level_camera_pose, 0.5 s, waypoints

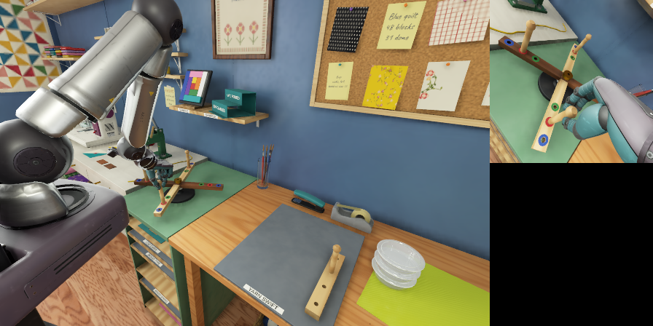R -315 424 738, 1 100 8, 21 -8 98, 5, tips 15 35 124, 24 58 125, 6 53 125, -10 42 56, -22 42 51. Base. Camera 1328, 1 40 92, 100 -2 0
R421606434501600508521492598005t500500500i500500500m500500500r500500500l500500500 B500500500

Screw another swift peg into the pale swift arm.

R421609434501600508521492598000t501515495i498490496m499496498l501499501
